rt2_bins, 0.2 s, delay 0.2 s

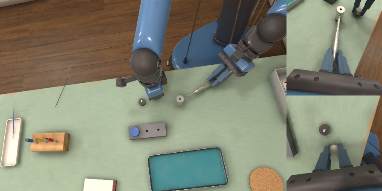R 585 -57 871, 0 0 -100, -65 -76 0, 23. L 450 96 871, 64 -34 -69, -47 -88 -1, 14. Camera 762 140 1572, -20 -30 -93, -53 84 -16

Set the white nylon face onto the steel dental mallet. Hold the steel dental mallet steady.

0 128 130 149 125 125 162 255 128 128 128 128 128 128 255
